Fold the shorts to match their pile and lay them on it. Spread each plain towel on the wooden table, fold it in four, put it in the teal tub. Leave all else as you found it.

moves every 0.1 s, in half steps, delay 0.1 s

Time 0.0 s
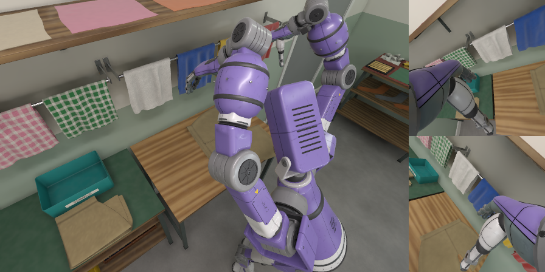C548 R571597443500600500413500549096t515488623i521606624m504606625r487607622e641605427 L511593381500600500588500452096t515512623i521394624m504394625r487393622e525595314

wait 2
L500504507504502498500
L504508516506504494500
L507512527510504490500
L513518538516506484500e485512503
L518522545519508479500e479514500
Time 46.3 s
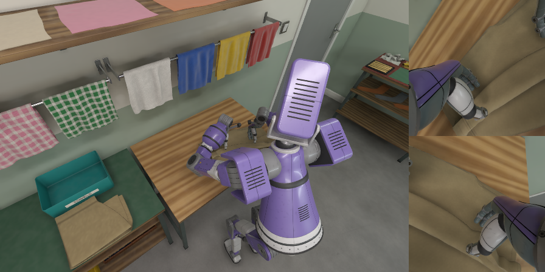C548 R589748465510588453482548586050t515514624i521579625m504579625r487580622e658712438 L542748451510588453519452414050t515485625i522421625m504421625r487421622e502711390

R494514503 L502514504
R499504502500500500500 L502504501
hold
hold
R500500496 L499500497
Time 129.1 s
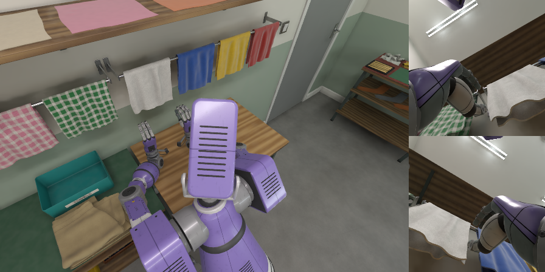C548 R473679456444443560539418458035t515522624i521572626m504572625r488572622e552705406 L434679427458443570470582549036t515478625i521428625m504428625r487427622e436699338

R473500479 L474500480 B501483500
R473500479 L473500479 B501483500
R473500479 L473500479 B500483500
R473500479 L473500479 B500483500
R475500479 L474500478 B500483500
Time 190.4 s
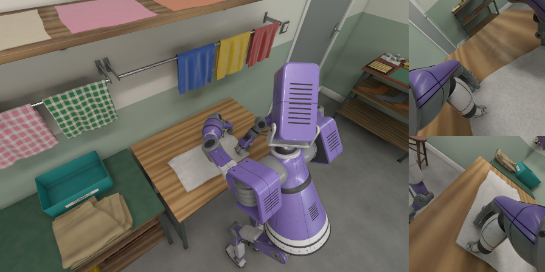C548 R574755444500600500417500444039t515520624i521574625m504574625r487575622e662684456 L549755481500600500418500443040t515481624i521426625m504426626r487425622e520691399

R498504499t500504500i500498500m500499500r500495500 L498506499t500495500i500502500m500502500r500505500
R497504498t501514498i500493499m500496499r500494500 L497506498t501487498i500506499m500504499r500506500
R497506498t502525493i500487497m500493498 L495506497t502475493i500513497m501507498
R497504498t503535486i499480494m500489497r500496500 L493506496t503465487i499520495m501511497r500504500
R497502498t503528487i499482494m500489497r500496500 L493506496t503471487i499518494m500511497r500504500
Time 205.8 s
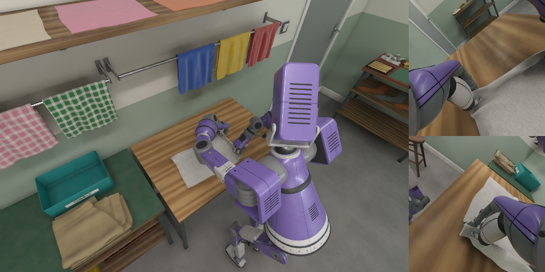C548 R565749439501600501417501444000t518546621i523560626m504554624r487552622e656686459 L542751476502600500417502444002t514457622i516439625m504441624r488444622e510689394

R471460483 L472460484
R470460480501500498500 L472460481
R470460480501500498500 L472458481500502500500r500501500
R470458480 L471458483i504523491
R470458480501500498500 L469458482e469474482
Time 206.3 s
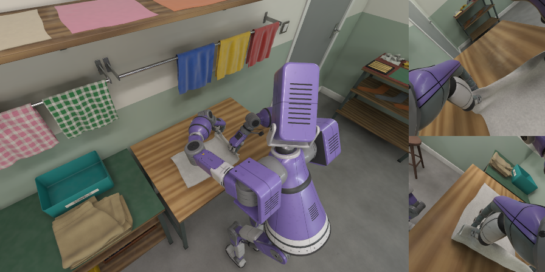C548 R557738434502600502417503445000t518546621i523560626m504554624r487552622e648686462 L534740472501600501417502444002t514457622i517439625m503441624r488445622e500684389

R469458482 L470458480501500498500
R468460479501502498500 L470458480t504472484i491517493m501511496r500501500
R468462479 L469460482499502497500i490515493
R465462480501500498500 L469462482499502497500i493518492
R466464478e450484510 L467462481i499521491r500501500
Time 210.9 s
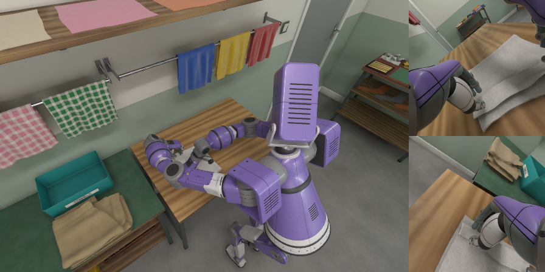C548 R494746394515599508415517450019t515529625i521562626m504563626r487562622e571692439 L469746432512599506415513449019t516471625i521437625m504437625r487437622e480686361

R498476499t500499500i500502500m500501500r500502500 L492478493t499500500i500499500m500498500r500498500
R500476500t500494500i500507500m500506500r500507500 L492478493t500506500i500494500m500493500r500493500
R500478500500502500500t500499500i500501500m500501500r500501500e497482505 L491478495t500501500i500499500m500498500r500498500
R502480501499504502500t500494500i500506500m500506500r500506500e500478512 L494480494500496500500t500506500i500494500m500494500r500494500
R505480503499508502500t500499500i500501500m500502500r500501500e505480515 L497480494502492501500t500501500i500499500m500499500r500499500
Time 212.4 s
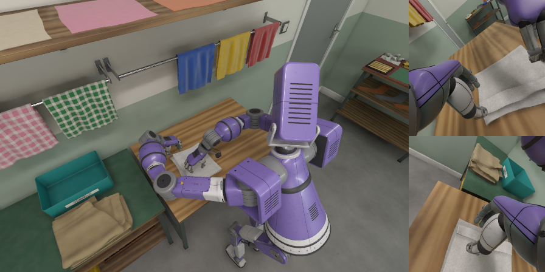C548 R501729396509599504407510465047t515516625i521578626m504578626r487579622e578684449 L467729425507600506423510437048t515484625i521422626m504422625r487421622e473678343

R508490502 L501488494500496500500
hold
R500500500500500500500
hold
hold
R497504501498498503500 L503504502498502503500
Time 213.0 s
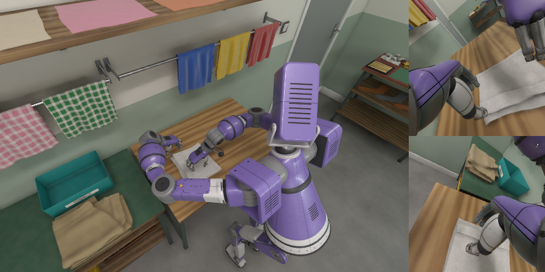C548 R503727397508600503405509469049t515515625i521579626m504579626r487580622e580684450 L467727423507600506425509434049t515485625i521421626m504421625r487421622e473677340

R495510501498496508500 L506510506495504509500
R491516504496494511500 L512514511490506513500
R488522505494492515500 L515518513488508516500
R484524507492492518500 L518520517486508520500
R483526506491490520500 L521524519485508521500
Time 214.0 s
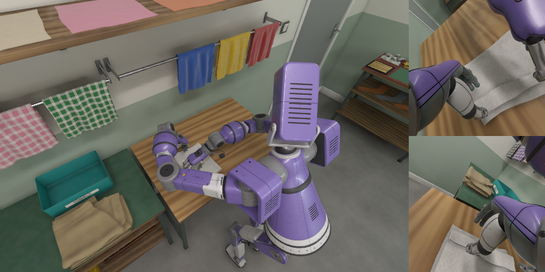C548 R495737398481598490413478456049t515515625i521579626m504579626r487580622e590697451 L474737429477596486420473447049t515485625i521421626m504421625r487421622e475676354

R490536501492492518500e514518496 L508534507487508518500
R494540499 L502538504491506511500
R494538499500498504500 L497538501
R495532497 L497532498
R497524498 L497524498
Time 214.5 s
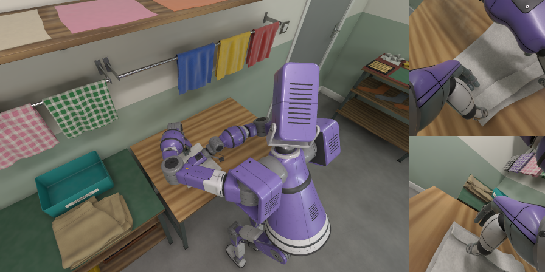C548 R492747398470594483419466452049t515515625i521579626m504579626r487580622e592702449 L475746431463590478422457455049t515485625i521421626m504421625r487421622e478678362

R498512499 L498512499
hold
L500500500
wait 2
R491500492 L491500495
R480500486498500499500 L484500488
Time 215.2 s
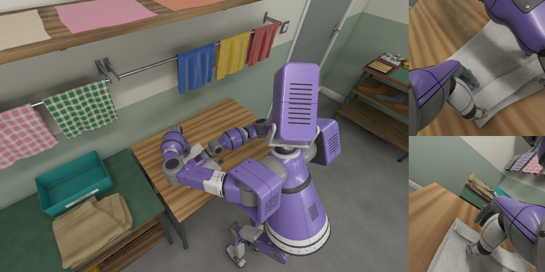C548 R491751398470594483419466452049t515515625i521579626m504579626r487580622e592703448 L475750430463591479422458455049t515485625i521421626m504421625r487421622e478680362

R479500485 L479500485
R479498488 L479500485
R483494490 L480496486
R486492492 L479492488
R488490493 L479488488
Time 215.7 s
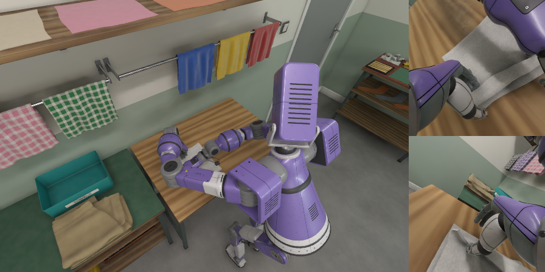C548 R486750394471594482419466452049t515515625i521579626m504579626r487580622e587703445 L469749427463591479422458455049t515485625i521421626m504421625r487421622e477679359

R486488492 L481486489500498500500
R484488491 L481484489
R484490491 L479486488e494486490
R483492490 L479490488
R481496489 L479496488
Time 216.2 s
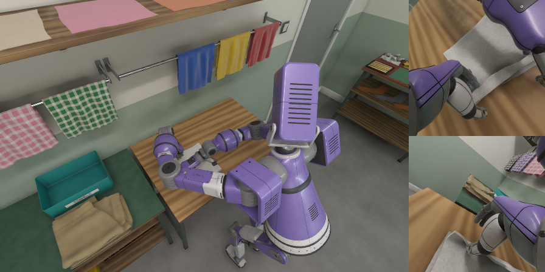C548 R482747392471594483419466452049t515515625i521579626m504579626r487580622e583702443 L464746423464591479422458454049t515485625i521421626m504421625r487421622e476677356

R481498489 L479500485
R479500488 L477500484
R478502487 L476502486
R478502487 L476504486
R481502489 L479506485
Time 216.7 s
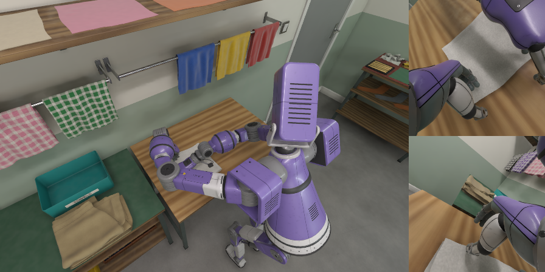C548 R477747389471594482419466452049t515515625i521579626m504579626r487580622e578701438 L458745420464591479422458454049t515485625i521421626m504421625r487421622e475677354

R484502491 L482504487
R489496491 L487496490
R492490493 L490488494
R493480496 L491480495
R495474497 L494476494
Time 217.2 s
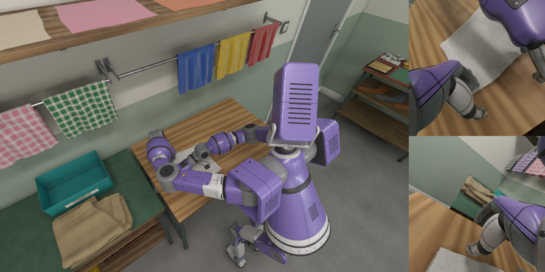C548 R473746387471594482419466452049t515515625i521579626m504579626r487580622e574700435 L453745417464591479422458454049t515485625i521421626m504421625r487421622e474676352

R496470495 L496472495
R496468495e493480508 L495468497
R496468495 L493468496
R498472496 L494474494
R498482499 L498484496
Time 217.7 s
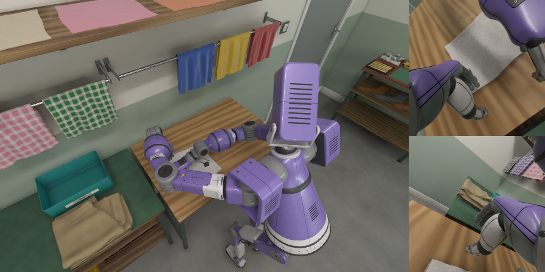C548 R472738386471594483419466453049t515515625i521579626m504579626r487580622e572696436 L452737415464591479422458454049t515485625i521421626m504421625r487421622e473673350

hold
hold
R500500500
R503500499500502500500
R511498504499506497500 L502498497504496498500
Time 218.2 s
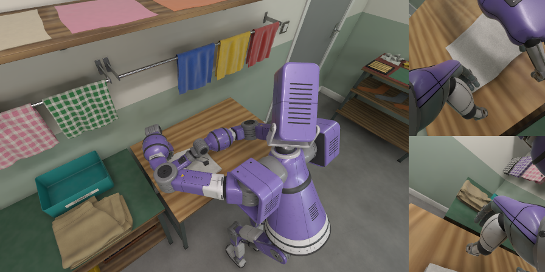C548 R471736385471594483419466453049t515515625i521579626m504579626r487580622e572695437 L451735415464591479422458454049t515485625i521421626m504421625r487421622e473672350

R523496509499512497500t500501500i500499500m500499500r500499500 L504494493505490496500t500499500i500501500m500501500r500501500
R540492514500520496500 L507492488507482492500
R555490520502526492500r500498500 L511490485510476490500r500502500e493492457
R565488524502530492500t500501500i500499500m500498500 L513488482513472489500t500499500i500501500m500501500
R573486526502532492500m500499500r500498500 L512486479513470489500
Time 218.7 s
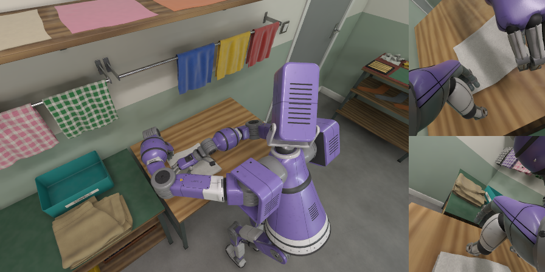C548 R482734389472595488411470467048t515516625i521578626m504579626r487578622e579699441 L454733412472594480428466440048t515485625i521422626m504422625r487422622e472672343

R574484529503534490500t500506499i500496499m500498499 L513486478512470486500t501494499i500503499m500502499r500501500
R569486528502534489500t500502500i500497500m500498500r500498500 L515488479512470486500t500497500i500502500m500502500r500502500
R567488527502536489500t500507499i500496499m500497499e534512513 L513488478514468487500t500493499i500504500m500502500
R564490525503534490500t499500500i500499500m500498500r500498500 L516490477514468487500t499500500i500501500r500502500
R554492522503532490500t500503500i500498500 L516494477512470486500t500496500i500502500m500501500
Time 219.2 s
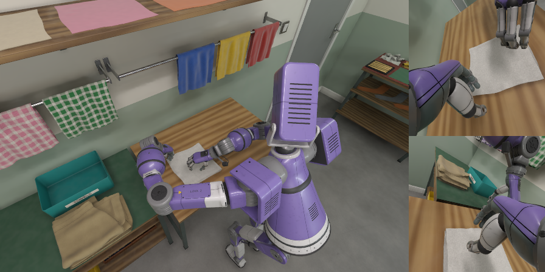C548 R501730397477597498403477498038t515521624i521574625m504575625r487576622e592706446 L458730407488598487446482418039t515479624i521426625m504424625r487424622e471671328

R547496523502534489500t500498500i500502500m500501500 L516496477513470489500t500502500i500500501
R540502523501534491500i500500501m500499500 L521500475510466494500i500500501m500501500
R535504520500530493500r500499500 L526504476508464498500t500502500i500500499m500501500
R529508517500528493500i500499500 L531508479508466498500i500500499
R527512518499530495500m500501500 L536510477507466500500i500500499m500501500r500501500
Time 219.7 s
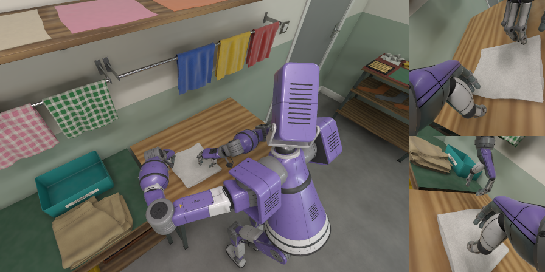C548 R513729403484599503405484528039t515520624i521574626m504574625r487574622e596709445 L464730400497600495474494404039t515480624i521426625m504426625r487425622e474669311

R523514516499530495500t500501500m500500501e503510490 L540512479507466500500
R523514516500530496500t500499500e501510491 L546514480507466500500i500499500
R522516513500528496500t500504500i500497500m500498500 L548516481507466500500t501495500i500502500m500501500
R522518513499530495500t500501500i500499500r500499500 L549518482507464500500t500499500i500501500r500501500
R520516514498530496500t500505500i500498500m500498499 L549516482507464500500t500497500m500501500
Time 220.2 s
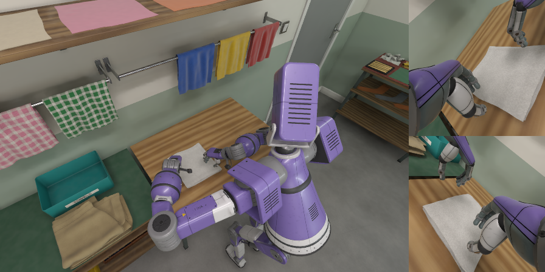C548 R520733408489599506416488553036t515521624i521572625m504573626r487574622e597713442 L476733395498600501506501400036t515478624i521427625m504427625r487426622e478667299

R519516515499530497500t500499500i500501500m500499500 L549516482508466498500t500501500
R520514514500528496500m500501500 L544514484507468500500t500501500
R519514511500524496500m500501500 L539512488507470500500
R513510510499518497500 L528510491506476501500
R509506508498512499500 L518506492504484500500
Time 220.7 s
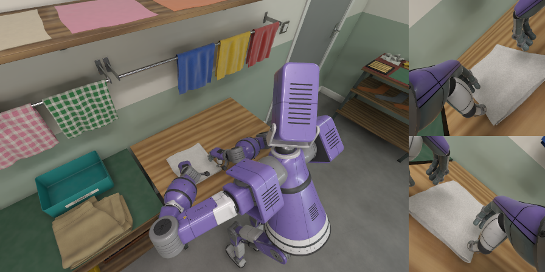C548 R525737411494600507432491573037t515521624i521573625m504573625r488573622e598717438 L488737391497600507536508407036t515478624i521427625m504428625r487427622e480667295

R505504503500508500500 L510504494
L503502499500498500500
R500500500
hold
hold
hold
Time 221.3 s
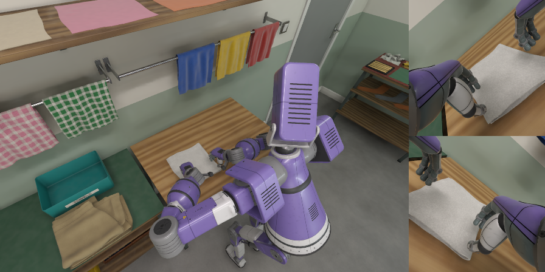C548 R526738412494600507436491576037t515521624i521573625m504573625r488573622e599718437 L490738390496600508541509409036t515479624i521427625m504428625r487427622e480668295

R501508498e500496504 L501508498
R500516496e505500503 L504516498
R500526496 L506526497
R501534494502498501500 L506534497502500501500
R503542495 L506540497
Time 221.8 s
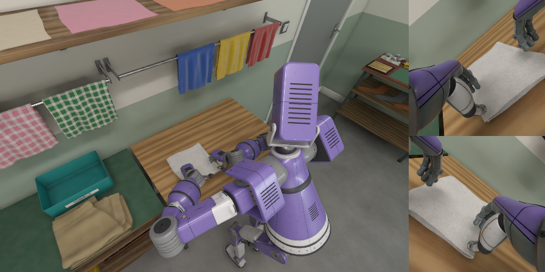C548 R526742411494600507436491576037t515521624i521573625m504573625r488573622e599718437 L491742390496600508541509409036t515479624i521427625m504428625r487427622e480669296

R503544495 L505544496502498501500
R501542498 L503542499
R500538500 L500538500
R500530500e507502500 L500530500
R500520500 L500520500
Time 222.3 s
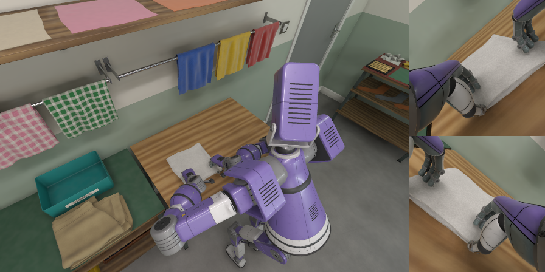C548 R527753411494600507435490576037t515521624i521573625m504573625r488573622e604722435 L492753390496599509541510410036t515479624i521427625m504428625r487427622e480674299

R500510500 L500510500
hold
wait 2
R500502500 L500502500
R500504500 L500504500t500501500
R500504500 L500506500
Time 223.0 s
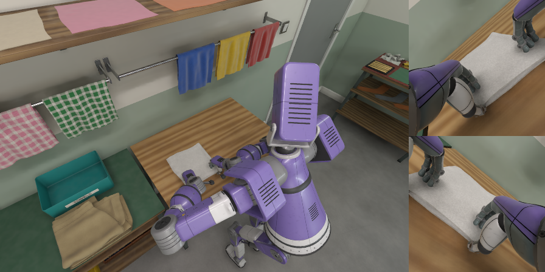C548 R526755411493599508435490576037t515521624i521573625m504573625r488573622e605722435 L492755389496599509541510410036t515478624i521427625m504428625r487427622e480676299

R500504500m500499500r500500499 L500508500
R500506500i500499500 Li500501501
Rt500502500i500498500m500498500r500498500 Lt500498501m500501501r500502500
R499506502500500500500t501507500i500497500r500494500 L499506502500500500500t501494500i500502500m500502500r500505500
R498506503502500501500t502521496i500489498m500495499 L498506503502500501500t502479495i500511497m500506498r500506500
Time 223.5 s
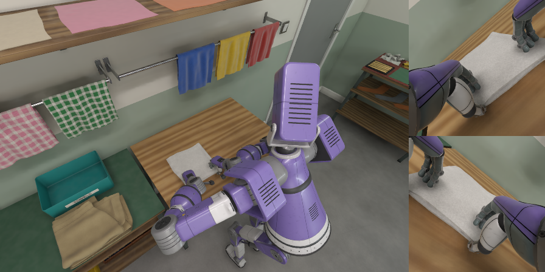C548 R526755411493599508435490576036t515521624i521572625m504572625r487572621e605722435 L492755390496599510541511410035t515478624i521428626m504428625r487428622e480676300

R498506503503500502500t503533488i499481494m500490497r500495500 L498506503503500502500t503466488i499519495m501511497r500505500
R496504502t503533485i499479493m500488496r500496500 L499504502t503468487i499520494m501511497r500504500
R496504502502500501500t502519491i499485495m500491498r500495500 L499504502503500499500t502481492m500509498r500504500
R498504503503500502500t501514494i500487496 L499506502504500500500t502487495i500512497r500505500
R498504503t501514495i500487497r500497500 L496506502t501490496i500511497m500507499
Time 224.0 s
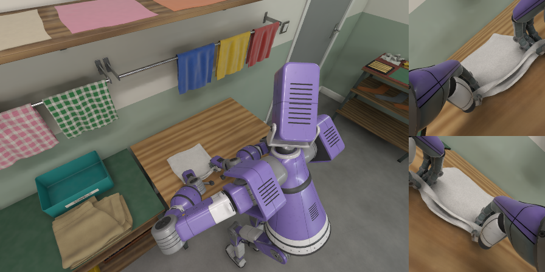C548 R526756412491599510435486575005t517543619i520562623m504563623r487564621e605722435 L491756391495599513541514410006t516457620i520437624m504436624r487435622e480677300

R498506503502500501500t501513495m501495499r500497500 L496504502502500501500t501492497i500510498r500504499
R497506505502500501500t500512495m501494499r500497500 L498506503502500501500t500494498i500508498r500504499
R497506505503500502500t500514495i500487496r500497500 L498506503502500501500t500491497i500509497
R497506505i500487496m500494499 L495506504502500501500t500490497i500510497m500506499r500503500
R497506505502500501500t501518492i500484495m500493498r500498500 L495506504503500502500t501486494i500512496m500507498
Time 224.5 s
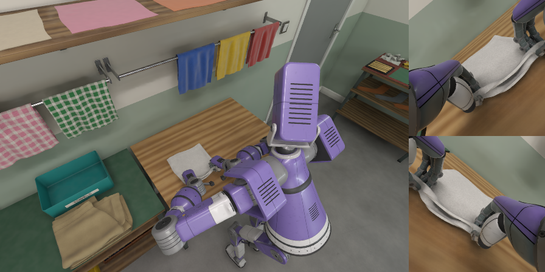C548 R525756412489599513436483575004t518542620i521562624m505561624r487559621e605722435 L491756392493599516541517410006t517459621i521438624m504438624r487441621e480677300

R497506505502502501500t501522489i499481493m500491497r500498500 Lt502476488i499518493m501510496
R497506505503502502500t502524488i499480492m500491497r500498500 L498506503502500501500t502474487i499519493m501510496
R496506507t502525487i499479492m500490497r500498500 L497506505502500501500t503474486i499520492m501510496
R496506507502500501500t502526486i499478491m500490496 L495506504502500501500t503473486m500511496r500502500
Rr500498500 Li499521492
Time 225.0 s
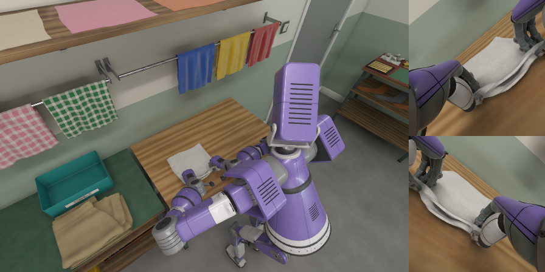C548 R524756413487598515436480575003t518542621i521561625m504559624r487557621e605722435 L491756393492598518540520411003t517458621i521439625m504440625r487442622e480678300

Rt502527486i500477491m501490496 Li498521491m501512495r501502500
L497506501500498500500t502472485i498522491m501512495r501502500
R501504503r500499500 Lm501512495r500502500
R501506503t503527485m501489495r500498500
Ri504476490 Li495522491r500502500
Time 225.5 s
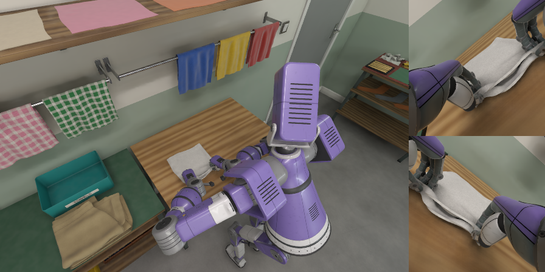C548 R524756413487598516436480574002t516543621i516561625m504559624r487555622e605722435 L490756393491598519541521411002t519457621i525439625m504441625r487445622e480678300

Lm500512495
Rt502528485 Lt502471484i497523490
Rm500489496 Lm501512495
Ri492478491r500499500
hold
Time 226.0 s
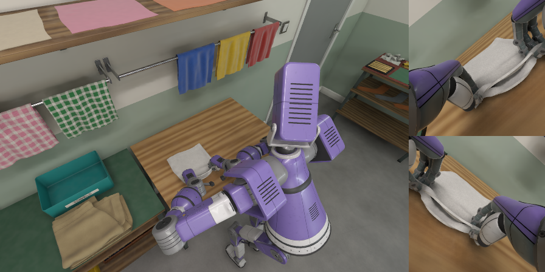C548 R524755413487598516437479574001t522543621i528560626m504558625r487554622e605722435 L490755393491598519540521411002t516457621i516439625m504442625r487446622e480678300

Rt500529484i494476489m501489495
Rt501529484i498474489r500499500
hold
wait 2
R497502505m501489495 L496502502498500499500
R495496509 L494496506497500498500
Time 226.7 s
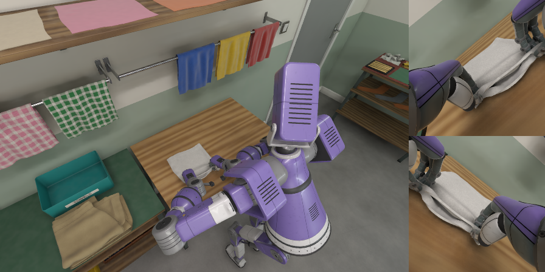C548 R524755413487598516436479574000t519544621i520561626m504557625r487552622e605722435 L490755393491598519540521411002t516457622i516439625m504442625r488446622e480678300

R493488512498500496500 L491488511497500498500
R489480515495500497500r500499500 L489478515497500498500r500501500
R488472516495500497500 L488472516495500497500
R487470518496500495500 L487472518493500496500
R486470520494500494500 L485472521491500495500
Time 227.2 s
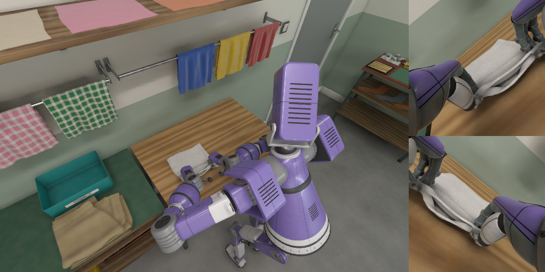C548 R522751416489599513436483575000t519544622i520561626m504557625r487552622e603720437 L488751396493599516541517410001t516457622i516439625m504443625r488447622e479676301

R485472521492500493500 L484472523490500497500
R484474523491500492500 L484472523489500496500i503524491m501511495
R483472525489502491500e479478516 L484472523487500495500
R483474525489500491500t502530483 L485474526487500495500t502470484i499524490m500511495
R482476527491500492500 L482476527489500496500t501471484m500509496r500502500
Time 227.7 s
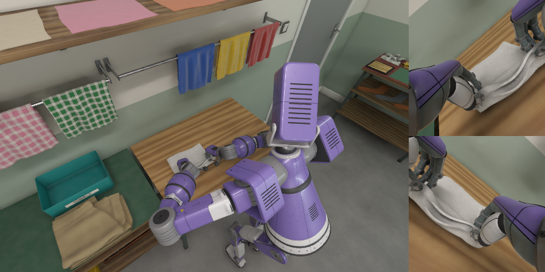C548 R518743422496600505435493576000t519543622i520561626m504556625r487551622e599716440 L484743402498600506541506409000t520455621i529442626m505447623r488447622e477675306

R481478528491500492500 L481478528490500494500t501472484
R481482528490500490500 L481482528488500493500t503472484i494523489
R479488527488500489500 L481488528485500494500i495524489
R478494529487500490500 L480494530485500494500
R479496532487500490500 L479496532485500494500r500501500
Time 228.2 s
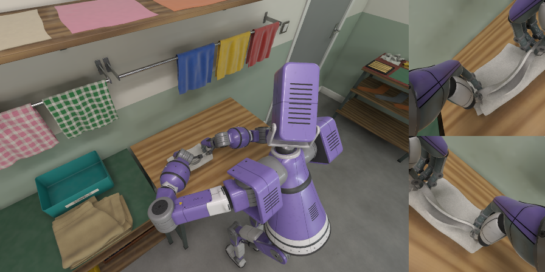C548 R513738429505600495435507576000t519543622i520561626m504556624r487551622e594710442 L480738409503600494541493409000t517454621i525441626m504447623r488449622e474675316

R479496532487500490500 L479498532485500494500
R480502530489500491500m501489495 L480502530487500495500m501509496e494498550
R481508528491500492500 L484506528487500495500
R482514527491502492500 L484514528487500495500
R482520527491502492500 L482522527489500496500
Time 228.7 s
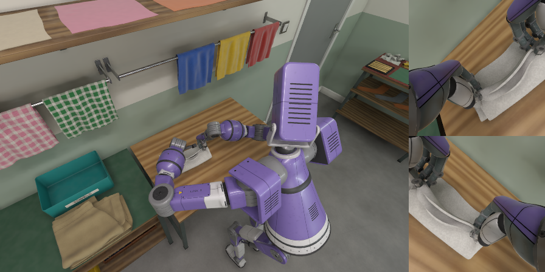C548 R508738437514598484436521574001t519543622i520561626m505556624r487551622e588706443 L474738417510598480540478411000t517454621i523441626m504447623r488450622e472676330

R482526527491500492500 L483526525489500496500
R483528525491500492500 L484528523489500496500t504472483
R485526521491500492500 L484526523490500497500m501509496
R486522520492500493500 L485524521490500497500
R488518516494500494500 L489518515492500498500
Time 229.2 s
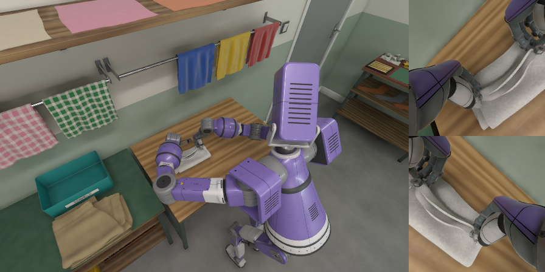C548 R504745444522594474439534572001t519542622i520560626m505556624r487551622e583703441 L470745423514594470538466414000t517454621i523441626m503447623r488450622e473679343

R491512511 L493512512494500499500i497525489
R496506507498500499500
Lt504471483
hold
hold
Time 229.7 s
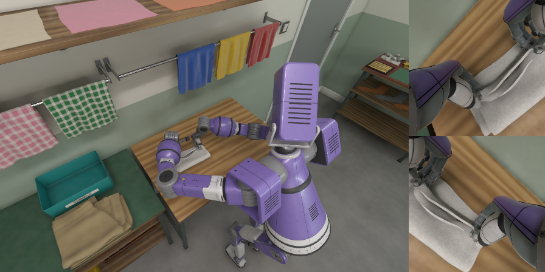C548 R502748446525593471440538570001t519542622i520560626m505555624r487551622e580701440 L469748426516592465538462416000t516454622i521441626m503448623r488450622e475680348

R493500505503500502500t501531483 L495500509506498501500
R488498509508500507500t500523489i500480492m500493497r500502500 L492498518510498503500t503480490i499520492m501506498r500498500
R485496510509500508500t497505498i500492497m499500500r500507500 L492498518509500505500t500499499i499508497m501497501r500492500
R489498507508502507500t496494502i500498499m499503501r500508500 L495498516509500505500t499509502i499503498m501495501
R494496503508502507500t495487502i499504499m499509500r500509500 L498498508511500504500t498516503i498496499m501489502r500492499
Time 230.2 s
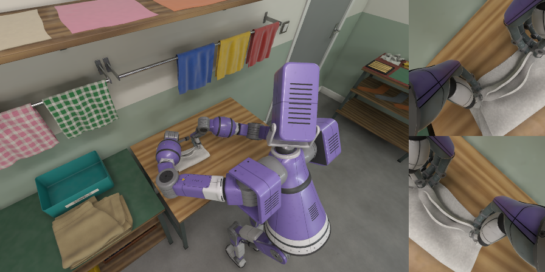C548 R500747448521595476438532572002t520542623i522560626m505556625r487554621e580701440 L467747429514595470539467414000t517455622i523440626m503447624r488447622e475681348

R498496499509500508500t495491501i500500499m500504500r500503500 L499496502511500504500t498512502i499501499m501493501r500497500
R501496498509500508500t497489500i500505499m500507500r500506500e515504511 L501496498510500506500t499511501i499495500m500493500r500493500
R504498498508500507500t500497500i500502500m500501500r500503500 L502496497510500506500t500503500i500498500m500499500r500496500
R504496498508500507500t501495500i500507500m500506500r500508500 L502498497511500504500t500505500i500493500m500494500r500492500
R502496497508500507500t501499500i500503501m500503500r500504500 L502496497510500503500t500501500i500497500m500498500r500497500
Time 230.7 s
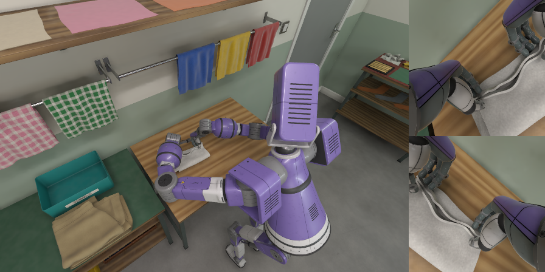C548 R499746448514598483437522575022t514527624i521564625m504565625r487564621e583703442 L467747430509598480540478411019t515471625i521437625m504436625r488437622e474681344

R502496497509500508500t500494500i500508500m500508500r500508500 L502496497510500503500t500506500i500493500m500493500r500493500e497494482
R502496497509500508500t500498500i500502500m500502500r500502500 L504498498511500504500t500502500i500498500m500498500r500498500
R502496497508500507500t500493500i500506500m500506500r500506500 L505498496510500506500t500507500i500494500m500494500r500494500
R504496498508500507500t500493500i500506500m500506500r500506500 L503498495509500505500t500508500i500492500m500492500r500493500
Lm500493500r500493500
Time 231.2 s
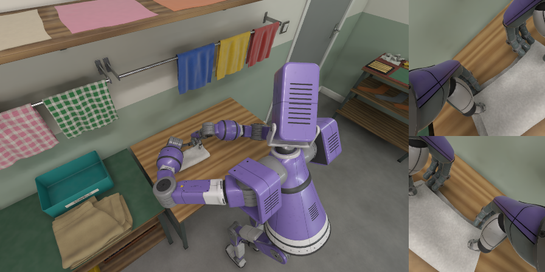C548 R499745448508599491436511576034t515522624i521571625m504572625r487572622e586705442 L468746429505599490541489410031t515476624i521430625m504430625r488429622e473681338

L500500500503500499500
hold
L500500500
hold
hold
R496486502 L499488502
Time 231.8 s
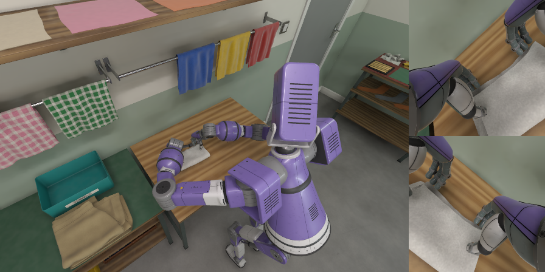C548 R499745448506600493436509576045t515517624i521577625m504577625r487577622e587705443 L468745429504600492541491409045t515483624i521423625m504423625r487423622e473681336

R495472504t500501500i500499500m500499500r500499500 L497474505i500501500m500501500r500501500
R494466506502500501500 L496464507
R496466507503500502500i499500500m501500500 L497464505503500502500t500499500i500502500
R503478499511500509500t500501500i500499500m500499500r500499500 L502478497512500507500i500501500m500501500r500501500
R510494490519500515500t500502500i500498500m500498500r500498500 L508494486522500510500t500498500i500502500m500502500r500502500
